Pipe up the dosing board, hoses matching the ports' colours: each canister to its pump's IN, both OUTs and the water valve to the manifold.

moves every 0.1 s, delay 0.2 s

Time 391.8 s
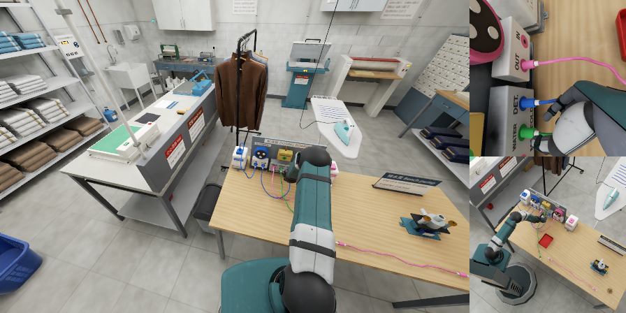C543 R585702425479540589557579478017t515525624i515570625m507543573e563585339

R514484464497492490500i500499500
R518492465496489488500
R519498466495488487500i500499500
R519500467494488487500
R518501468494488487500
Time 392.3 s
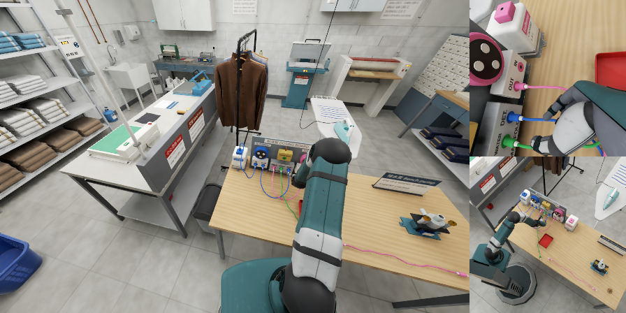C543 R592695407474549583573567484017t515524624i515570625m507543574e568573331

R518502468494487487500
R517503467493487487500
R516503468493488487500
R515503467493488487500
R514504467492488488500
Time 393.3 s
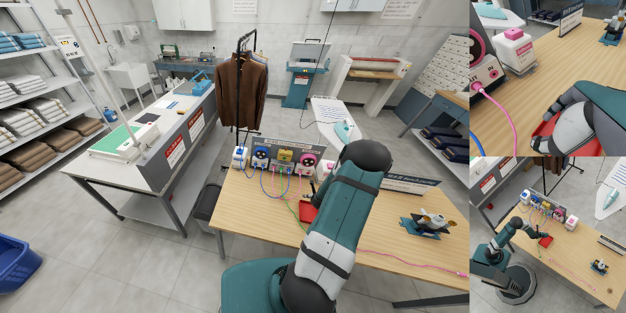C543 R607698374472578556596528509017t515524624i515570626m507543574e579567320

R509504465491488489500
R508504465490488489500
R508505464490488489500
R508504463490488489500
R506505463489488490500
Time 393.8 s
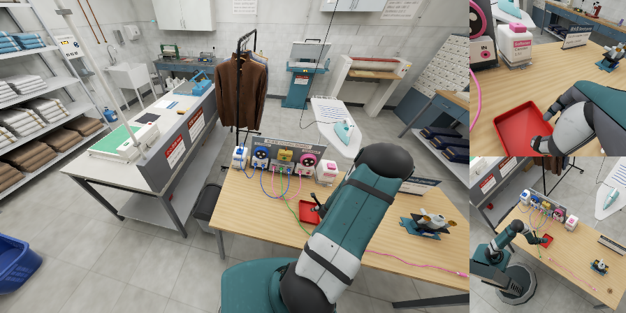C543 R612700355479591536596512527017t515524624i515570626m507543574e584564314

R505505463489488490500
R505506462489488490500
R505509460488488490500
R505512459488489491500
R504519463490493493500
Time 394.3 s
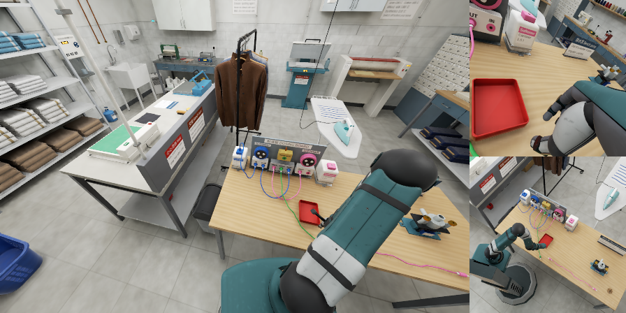C543 R615702335491598515589501546017t515524624i515570626m507543574e590563307

R504524469493497495500
R503526476
R503523484499502499500
R502515492500502500500
R501506497
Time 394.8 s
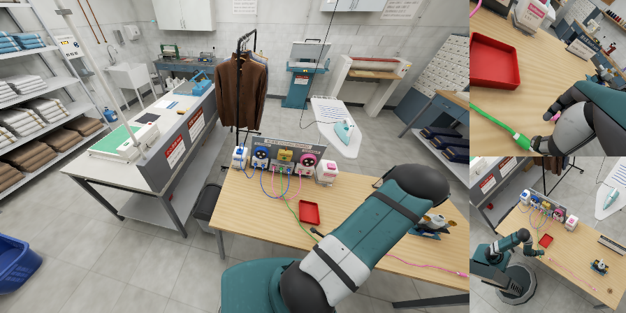C543 R616714318499600502585500553017t515524624i515570626m507543574e601574304

hold
hold
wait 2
R499509501500499500500
R497517503
R496521504500498500500
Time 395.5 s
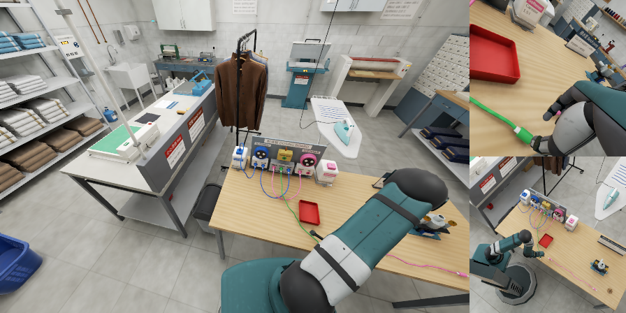C543 R617715318499600502585500552017t515524624i515570626m507543574e603576304

R497520504
R497519503500499500500
R498516503500499500500
R498510502
R499504501
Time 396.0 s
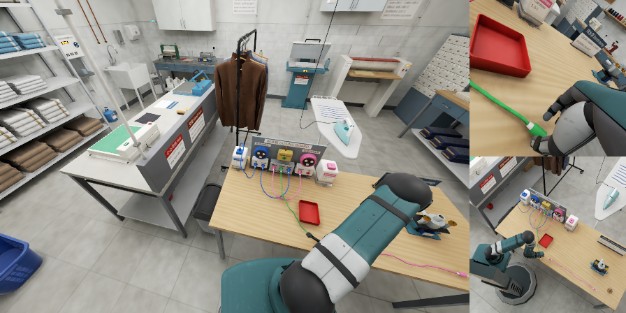C543 R615724319499600501584500554017t515524624i515570626m507543574e606585308

hold
hold
Rt500504500i500494500
hold
Rt500504500i500494500
Rt500504500i501493499
